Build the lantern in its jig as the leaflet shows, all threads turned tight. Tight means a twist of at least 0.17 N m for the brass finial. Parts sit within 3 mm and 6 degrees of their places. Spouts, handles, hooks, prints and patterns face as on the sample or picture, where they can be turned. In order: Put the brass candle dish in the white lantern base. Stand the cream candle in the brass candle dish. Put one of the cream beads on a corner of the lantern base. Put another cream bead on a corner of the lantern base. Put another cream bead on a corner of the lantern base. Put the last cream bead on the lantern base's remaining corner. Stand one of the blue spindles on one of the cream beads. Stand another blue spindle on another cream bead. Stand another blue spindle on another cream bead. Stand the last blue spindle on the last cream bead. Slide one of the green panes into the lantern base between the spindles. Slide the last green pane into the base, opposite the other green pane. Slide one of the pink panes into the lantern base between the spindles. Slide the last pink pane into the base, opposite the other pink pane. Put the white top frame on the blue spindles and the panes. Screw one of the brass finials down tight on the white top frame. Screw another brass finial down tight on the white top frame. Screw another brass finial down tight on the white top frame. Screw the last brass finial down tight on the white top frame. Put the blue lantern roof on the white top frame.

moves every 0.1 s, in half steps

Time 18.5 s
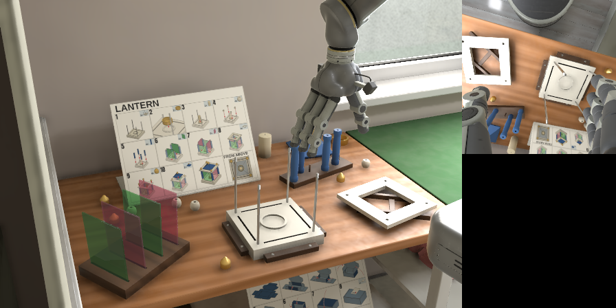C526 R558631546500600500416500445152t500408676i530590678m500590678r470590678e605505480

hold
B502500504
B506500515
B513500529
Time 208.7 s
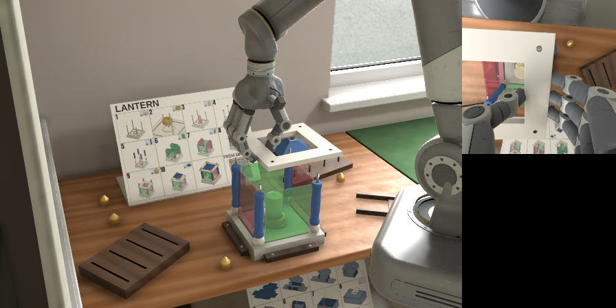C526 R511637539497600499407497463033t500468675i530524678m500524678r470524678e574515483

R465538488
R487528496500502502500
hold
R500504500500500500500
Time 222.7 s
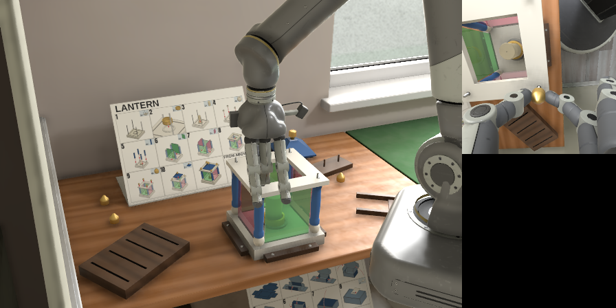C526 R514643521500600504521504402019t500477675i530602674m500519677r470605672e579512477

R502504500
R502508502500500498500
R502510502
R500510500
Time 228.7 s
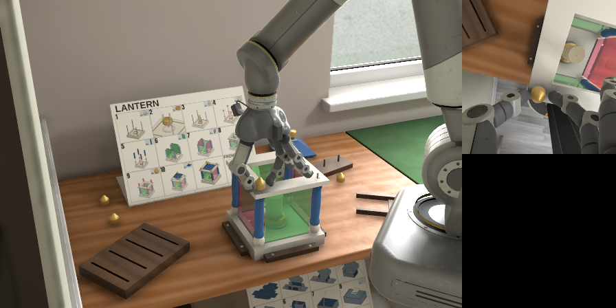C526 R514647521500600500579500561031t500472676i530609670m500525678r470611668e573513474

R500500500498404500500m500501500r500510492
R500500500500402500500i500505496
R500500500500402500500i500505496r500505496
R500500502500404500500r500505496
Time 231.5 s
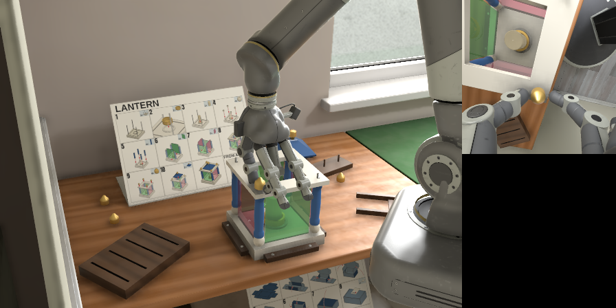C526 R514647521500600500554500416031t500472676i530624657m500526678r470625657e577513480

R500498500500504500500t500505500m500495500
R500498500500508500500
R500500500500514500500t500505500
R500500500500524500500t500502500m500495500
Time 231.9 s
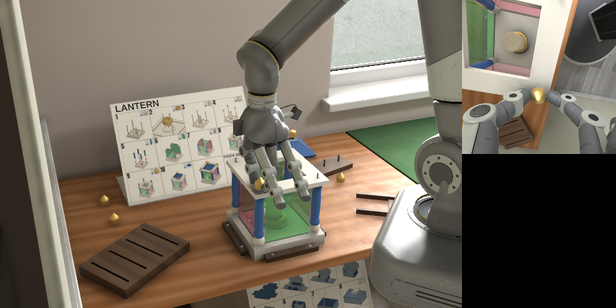C526 R514647521500600500547500412023t500475676i530624657m500522678r470625657e577513480

R500500500500554500500t500499500m500495500
R500500500500584500500t500499500m500495500
R500500500500596500500t500505499i500499501m500495498r500498501
R498500500500598500500t500511497i500495504m500487495r500493506
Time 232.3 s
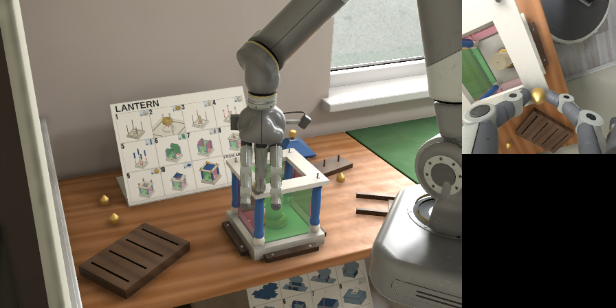C526 R514647521500600500487500401021t500476676i530624657m500520678r470623658e577513479

R498500500500600500500t500515495i500493506m500480491r500493506
R498498500500600500500i500492506r500492506
R498498500500598500500t500514495i500492506m500479491r500492506
R498498502500598500500i500492506r500492506
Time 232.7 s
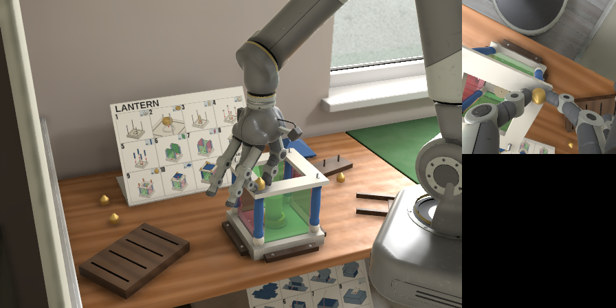C526 R514647521500600500422500437018t500478676i530615664m500519678r470614665e576513479

R500498502500598500500i500492505r500492505
R500498502500598500500i500492505m500480492r500492505
R502498502500598500500i500492505r500492505
R502498502500598500500i500492504r500492505
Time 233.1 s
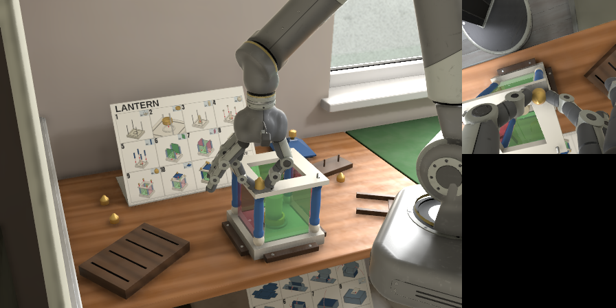C526 R514647521500600500400500507018t500478676i530606670m500519678r470605671e575513478

R502498502500598500500i500492504r500492505
R502498502500598500500i500493504r500492504
R502498502500598500500
R502498502500600500500i500496503
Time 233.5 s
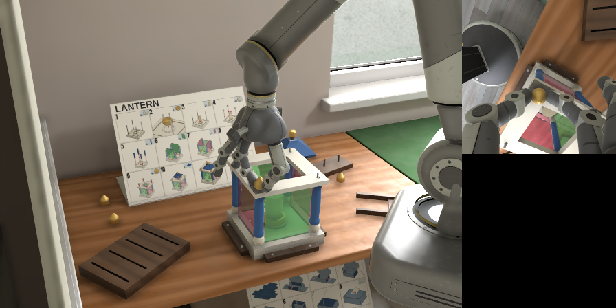C526 R514647521500600500432500573018t500478676i530598674m500519678r470596676e574513477

R504500501500598500500i500496502r500498501
R504500499500598498500
R504500499500600498500
R504500499500598500500
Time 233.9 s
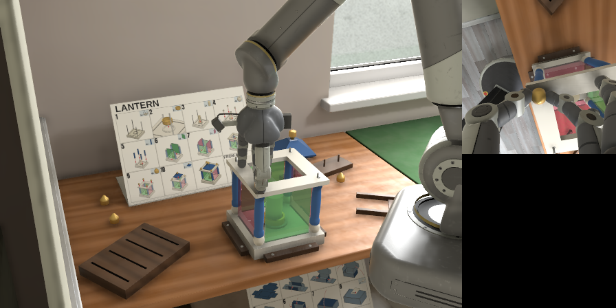C526 R514647522500600500501500600018t500478676i530595676m500519678r470595676e573513476

R506500499500598500500
R506500499500598500500
R504500499500598498500
R504500499500600498500
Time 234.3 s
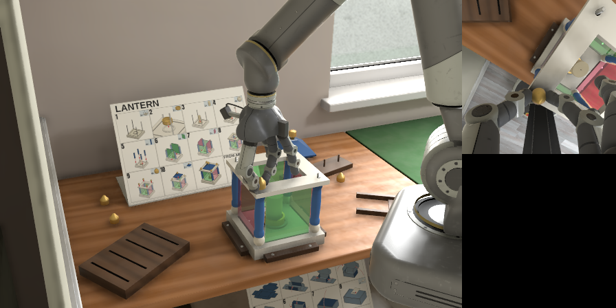C526 R514647522500600500569500572018t500478676i530595676m500519678r470595676e573513475

R504500499500600500500
R504498497500598500500
R504498497500598500500
R504500497500598500500
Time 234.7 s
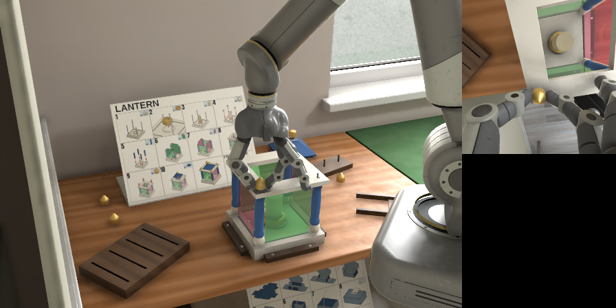C526 R514647522499600500600501505018t500478676i530595676m500519678r470595676e572513473

R503498495500598498500
R501498496500598498500
R501498496500598500500
R501498496500576500500
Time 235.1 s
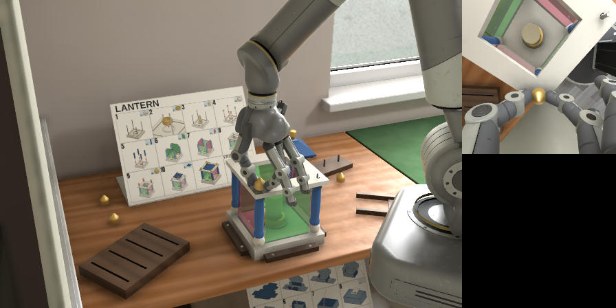C526 R514647521500600500578500438018t500478676i530595676m500519678r470595676e571513472

R502498498500536500500
hold
R502498498500500500500
hold
hold
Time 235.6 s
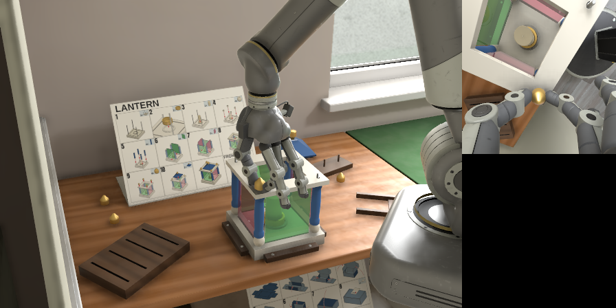C526 R514647521500600500572500431018t500478676i530595676m500519678r470595676e571513472

hold
hold
R500498498500496500500t500510496m500484494
R500498498500492500500t500503499m500495498
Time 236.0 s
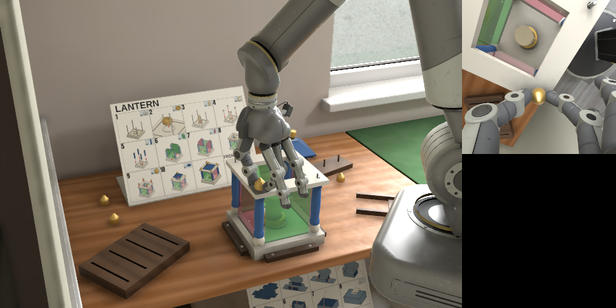C526 R514647521500600500573500431018t500478676i530595676m500519678r470595676e571513472

R500498498500486500500t500499500m500501500
R500498498500474500500t500498500m500502500
R500498498500444500500t500497500m500503500
R502498498500416500500t500496500m500504500
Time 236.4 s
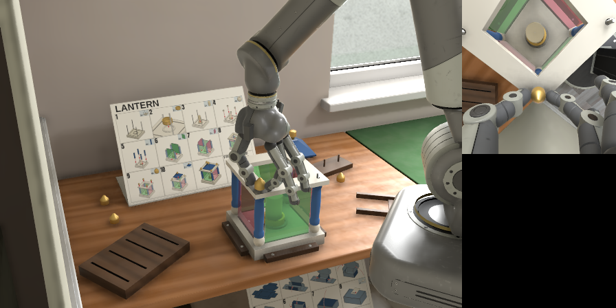C526 R514647521500600500587500451023t500475676i530595676m500521678r470595676e572513472

R502500500500404500500t500495500i500514492m500505500r500514492
R500500502500402500500t500497500i500520489r500517491
R498500500500402498500i500520488r500517490
R500500500500402498500i500517488r500516489
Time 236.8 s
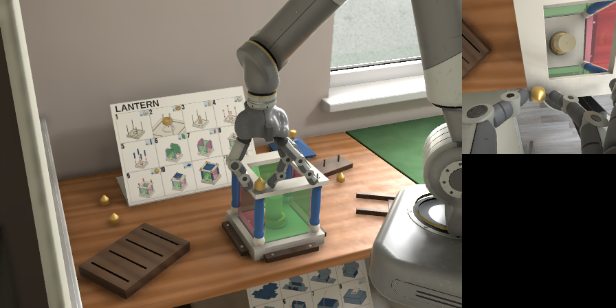C526 R514647521500600500595499532032t500471676i530614666m500526678r470612667e572513473

R500500500498402500500i500512491r500513490
R500500500498402500500r500510492
R500500500500402500500i500504497r500506495
R500500500500402500500i500501499
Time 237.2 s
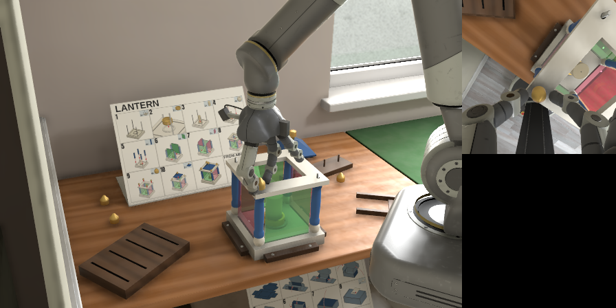C526 R514647521500600500548500588032t500471676i530624657m500526678r470624658e573513474

R500500500500402500500
R500500500498402500500
R500500500498402500500i500502498
R500500500500402500500
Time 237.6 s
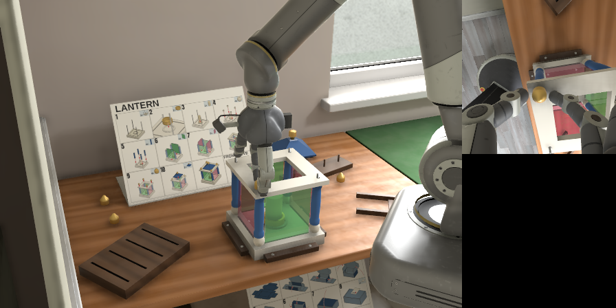C526 R514647521500600500484500599032t500471676i530622659m500526678r470625657e574513476

R500500500500402500500
R500500500500402500500i500503497
R500498500500402500500
R502498500500402500500
